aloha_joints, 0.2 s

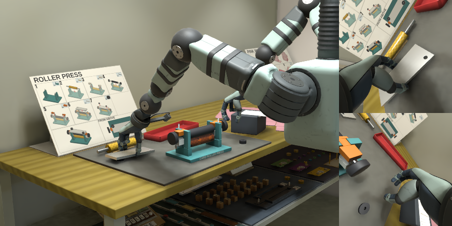R joints 146 20 19 124 26 14 -5, 497 -201 89, 0 1 -100, 100 -3 0, 35, tips 13 16 105, 20 63 105, 5 63 105, -8 34 55. L joints 118 6 21 79 24 -1 -13, 649 173 24, -1 9 -100, -100 0 1, 51, tips 12 -8 105, 20 -71 105, 6 -72 105, -9 -36 46. Torso joints 670. Base. Camera -460 1219 493, 65 -73 -22, -75 -66 -2
[2.061, 0.108, 0.371, 1.373, 0.418, -0.022, -0.236, 0.63, 0.012, -0.008, 0.105, 0.020, -0.071, 0.105, 0.006, -0.072, 0.105, -0.009, -0.036, 0.046, 2.546, 0.355, 0.325, 2.167, 0.448, 0.243, -0.090, 0.43, 0.013, 0.016, 0.105, 0.020, 0.063, 0.105, 0.005, 0.063, 0.105, -0.008, 0.034, 0.055, 0.670, 0.000, 0.000, 0.000]

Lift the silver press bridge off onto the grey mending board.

[2.058, 0.107, 0.371, 1.371, 0.417, -0.021, -0.235, 0.36, 0.013, -0.020, 0.104, 0.019, -0.065, 0.105, 0.006, -0.065, 0.104, -0.009, -0.036, 0.047, 2.545, 0.354, 0.326, 2.166, 0.448, 0.243, -0.090, 0.43, 0.013, 0.016, 0.105, 0.020, 0.064, 0.105, 0.005, 0.063, 0.105, -0.008, 0.034, 0.055, 0.670, 0.000, 0.000, 0.000]
